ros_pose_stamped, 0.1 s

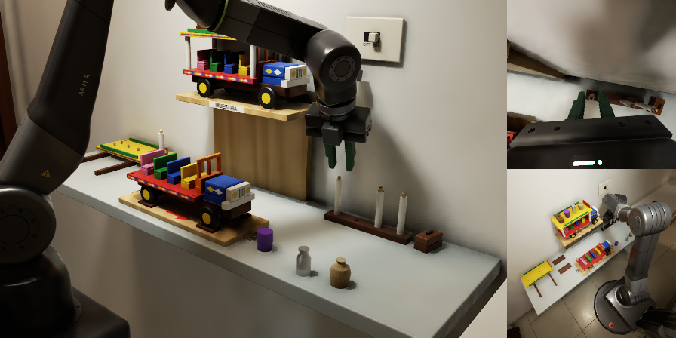R 587 -251 920, 39 10 -91, 24 -97 -1, 24. Base. Camera -253 -732 1222, 73 61 -32, 64 -77 1
pose: {position: {x: 0.5871, y: -0.2508, z: 0.9199}, orientation: {x: -0.971, y: -0.117, z: -0.206, w: 0.028}}
gripper: {position: 0.0238}
base: {forward: 0.0000, left: 0.0000, turn_left: 0.000}

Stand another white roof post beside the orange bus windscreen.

pose: {position: {x: 0.5872, y: -0.2507, z: 0.9121}, orientation: {x: -0.971, y: -0.117, z: -0.206, w: 0.028}}
base: {forward: 0.0001, left: -0.0001, turn_left: 0.000}
